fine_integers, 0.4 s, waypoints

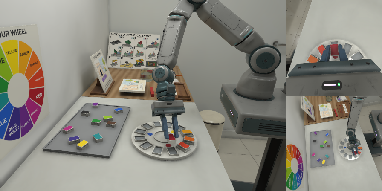R 406 293 68, -22 60 -77, 93 36 0, 24. Base. Camera 421 924 463, 13 -92 -37, -99 -16 4
40592,29340,6809,-14294,-20824,-5201,2448,0,0,0

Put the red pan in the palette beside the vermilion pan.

40086,30453,6156,-14306,-20816,-5223,1966,6,0,-2
